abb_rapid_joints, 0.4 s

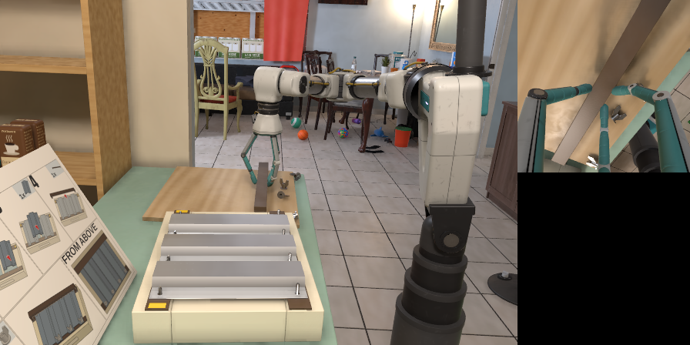R joints 83 58 -76 134 86 -97 -115, 471 -200 48, 0 0 -100, -99 -17 0, 34, tips 0 -29 199, 18 11 198, -18 11 199. Torso joints 260. Base. Camera 257 992 483, 18 -93 -32, -98 -21 4
MoveAbsJ [83.2,57.9,-75.9,134.0,86.5,-97.0,-114.6], vmax, fine, tool0;
g_MoveTo 34.2;
Set_thumb [0.0,-28.7,199.4];
Set_index [17.6,11.3,198.2];
Set_middle [-17.6,11.3,198.6];
Set_torso [259.8];
Set_base [0.0,0.0,0.0];

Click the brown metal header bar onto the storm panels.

MoveAbsJ [91.1,48.7,-72.7,130.7,95.6,-102.4,-108.7], vmax, fine, tool0;
g_MoveTo 19.6;
Set_thumb [0.0,-16.3,196.8];
Set_index [15.8,1.9,197.2];
Set_middle [-15.6,1.0,196.4];
